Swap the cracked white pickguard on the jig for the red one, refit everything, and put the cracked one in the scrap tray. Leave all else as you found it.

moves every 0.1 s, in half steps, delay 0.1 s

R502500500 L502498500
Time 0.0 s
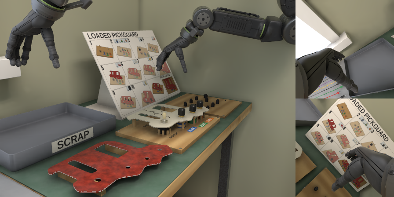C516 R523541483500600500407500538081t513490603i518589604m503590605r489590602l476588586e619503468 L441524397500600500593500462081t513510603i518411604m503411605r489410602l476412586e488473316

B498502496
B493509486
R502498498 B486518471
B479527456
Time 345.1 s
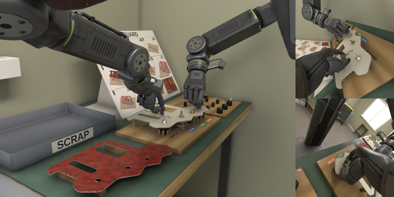C516 R541564443499600494470494405006t515527590i515553590m505537558r492533553l482533548e605486452 L503563418491599511449505414000t527434580i524408602m505467554r492468550l481468546e460494333

R502500502498642502500t500502501i500499502m500500505r500500503l500500502
R500496502498606504500t500502500i500500501
R500496500498556504500t500505498i500497499m500500502r500501501l500500501
R498496498498484504500t501508496i501494496m500500497r500500498l500500498
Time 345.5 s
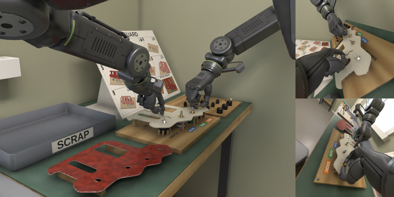C516 R541565443496600496419494441005t515527590i515553592m505536561r492533555l482533549e621481453 L503563418491599511449505414000t527434580i524408602m505467554r492468550l481468546e460494333

R498498496500422502500t501508496i501493496m500500497l501500498
R496498498500380502500t501509497i501494498m500500497r500500498l501500498e426546494
R496500498498360502500m500500497r500500498l501500498
R498500496498354500500t501509496r500500498e369526484
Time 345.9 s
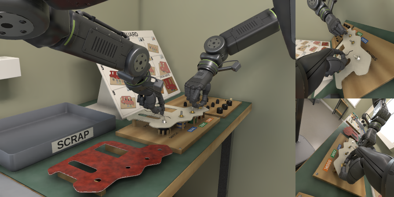C516 R541564443496600495441494420003t515529590i515552590m505537558r492533553l483533547e619485453 L503563418491599511449505414000t527434580i524408602m505467554r492468550l481468546e460494333

R498502496498360500500t501506497i501495498e364514478
R500502496498396500500t500502499i500498499m500500501r500500501l500500501
R500502496498444500500t500499500i500501500
R502502498500516500500t500498500e506496505
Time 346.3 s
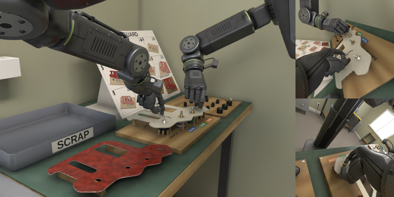C516 R541564443500600493504493400003t515529590i515552590m505536557r492533552l483533547e600488451 L503563418491599511449505414000t527434580i525408602m505467554r492468550l481468546e460494333

R502500500500576500500t500498500i500502500m500500501
R502498502500618498500i500501500
R502498502500638500500e621478517
R502498502498646500500
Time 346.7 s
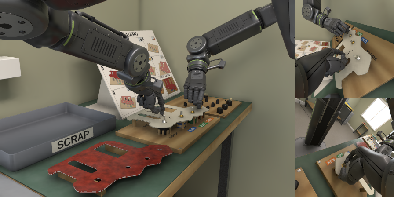C516 R541564443498600494470494405006t515527590i515553590m505536558r492533553l482533547e606487452 L503563418491599511449505414000t527434580i524408602m505467554r492468550l481468546e460494333

R502498502498642502500i500499501m500500504r500501503l500500503e596452506
R500498502498606504500t500502500i500500501
R500496500498556504500t500506498i500497499m500500502r500501501l500500501
R498496498498482502500t501509497i501493497m500500498r500500497l500500498
